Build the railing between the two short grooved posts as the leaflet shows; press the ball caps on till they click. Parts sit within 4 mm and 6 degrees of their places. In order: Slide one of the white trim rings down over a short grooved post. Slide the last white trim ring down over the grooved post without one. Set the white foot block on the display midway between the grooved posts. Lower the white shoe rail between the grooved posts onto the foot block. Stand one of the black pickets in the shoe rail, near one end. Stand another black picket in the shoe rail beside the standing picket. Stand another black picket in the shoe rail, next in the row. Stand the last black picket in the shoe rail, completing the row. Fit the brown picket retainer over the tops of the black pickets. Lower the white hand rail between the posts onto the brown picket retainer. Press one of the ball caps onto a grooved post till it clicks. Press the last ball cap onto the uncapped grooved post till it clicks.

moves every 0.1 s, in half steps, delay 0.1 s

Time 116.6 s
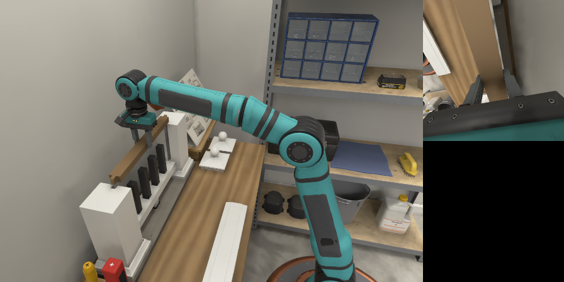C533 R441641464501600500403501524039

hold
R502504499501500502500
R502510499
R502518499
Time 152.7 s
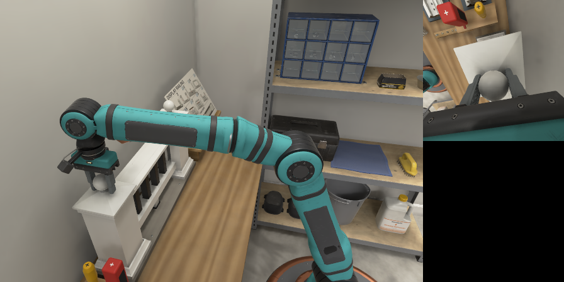C533 R426638402499600500403499524047

R502534499
R502534499
hold
hold
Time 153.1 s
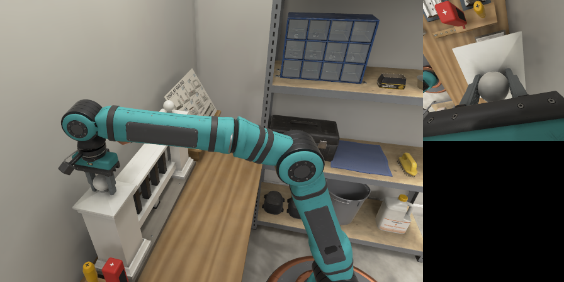C533 R426639402499600500403499524047

hold
R504514499
R504502499
R504496499
R504494499
R504492499
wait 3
R506492498501500502540
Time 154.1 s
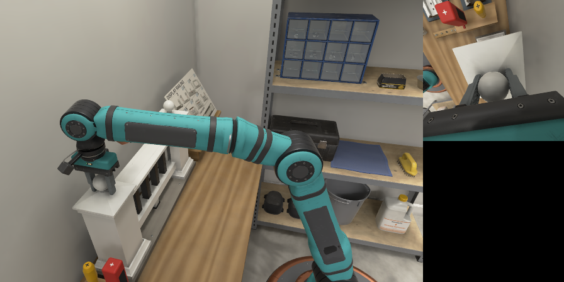C533 R426639402500600500403500524047

R506490498500500500540
R504492499500500500539
R503488501
R501456502
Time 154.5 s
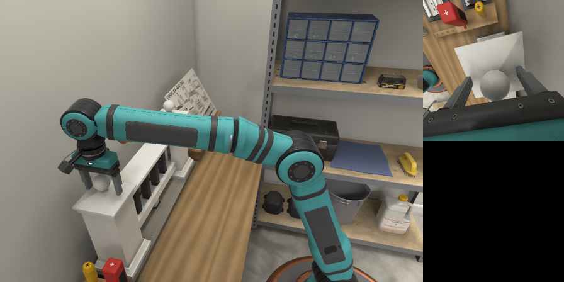C533 R426638402500600500403500524096

R506418500
R523396493
R543396488
R570420482
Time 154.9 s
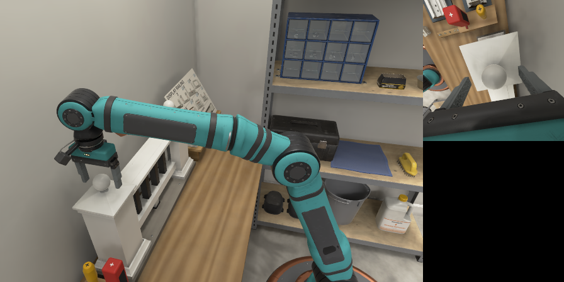C533 R427628402500600500403500524096

R592444478
R608464476
R614474473
R614478473
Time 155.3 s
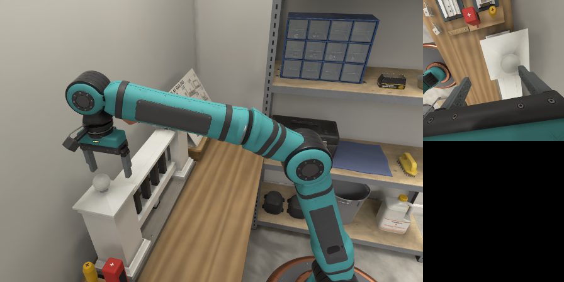C533 R440619399500600500403500524096

R613480472
R615480471
R610480473
R583484481
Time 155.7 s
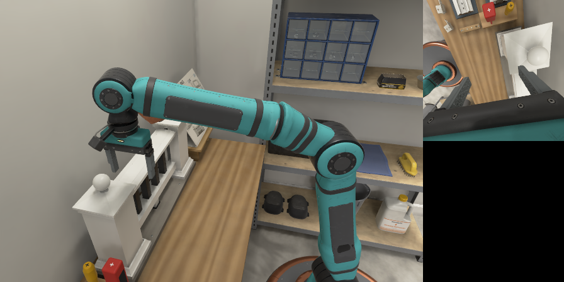C533 R457616394500600500403500524096

R549490488
R521496494
hold
hold
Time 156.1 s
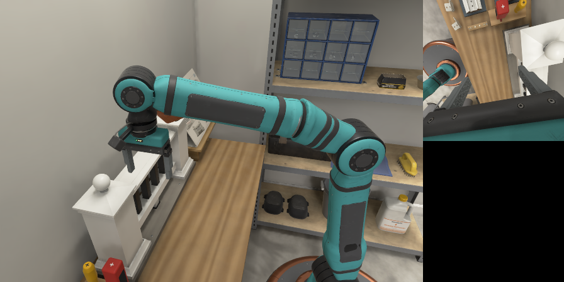C533 R464615393500600500403500524096

hold
hold
hold
hold
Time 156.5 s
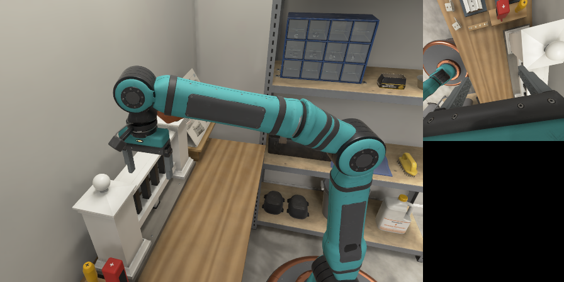C533 R465615393500600500403500524096

hold
hold
hold
hold
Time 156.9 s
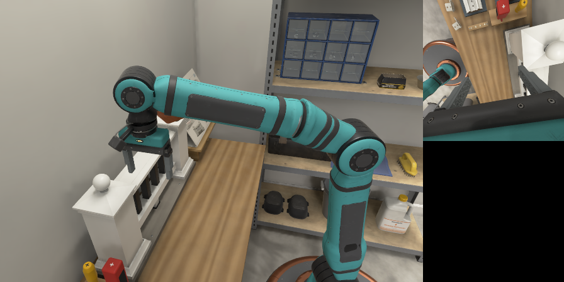C533 R465615393500600500403500524096

hold
hold
hold
hold
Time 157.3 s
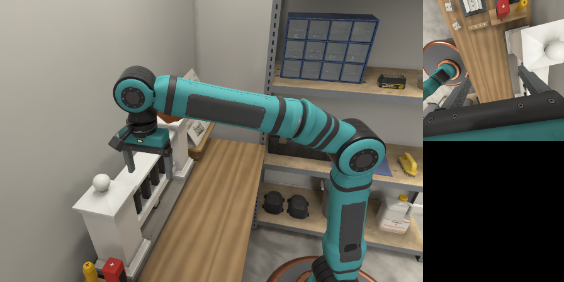C533 R465615393500600500403500524096

done
